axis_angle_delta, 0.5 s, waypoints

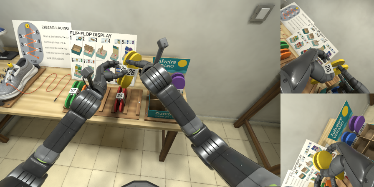R 552 20 1125, 68 71 -19, 53 -66 -53, 64, tips 15 8 124, 23 87 126, 6 87 125, -10 43 56, -22 42 51. L 525 84 1116, 62 -77 -16, -78 -63 0, 47, tips 15 -16 124, 24 -78 125, 6 -78 125, -10 -41 64, -21 -38 58. Base. Head 0 48. Camera 72 0 1463, 67 0 -75, 0 -100 0

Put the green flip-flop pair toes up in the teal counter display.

right position: -2.6 -2.6 -0.2; rotation: -0.56 -0.22 -0.80 16.3; gripper: 4.9; thumb: 0.1 1.6 -0.1; index: -0.1 -0.8 0.0; middle: 0.0 -0.9 -0.1; ring: 0.0 0.0 0.0; little: 0.1 -0.1 0.1
left position: 0.0 9.4 -2.5; rotation: 0.33 0.62 0.71 15.8; gripper: 4.7; thumb: 0.0 0.0 0.0; index: 0.0 0.0 0.0; middle: 0.0 0.0 0.0; ring: 0.0 0.1 0.2; little: 0.0 -0.1 0.2
base: 0.0 0.0 0.0
